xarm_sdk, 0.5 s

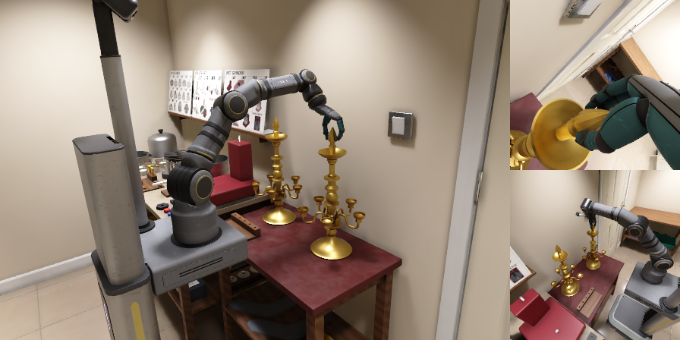R 575 -36 437, 0 0 -100, 18 -98 0, 25, tips 12 20 104, 20 58 105, 5 58 105. Base. Camera -271 -860 704, 51 80 -31, 83 -55 -6
arm.set_servo_cartesian([575.3, -35.9, 437.4, 179.7, -0.1, 10.3])
arm.set_gripper_position(263)
arm.move_thumb(11.6, 20.3, 104.3)
arm.move_index(20.2, 57.9, 104.7)
arm.move_middle(5.4, 57.8, 104.9)
base.move(0.0, 0.0, 0.0)

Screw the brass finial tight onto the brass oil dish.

arm.set_servo_cartesian([575.7, -36.1, 437.3, 179.9, 0.2, 58.7])
arm.set_gripper_position(357)
arm.move_thumb(11.9, 16.1, 104.4)
arm.move_index(20.1, 61.7, 104.8)
arm.move_middle(5.5, 62.9, 105.0)
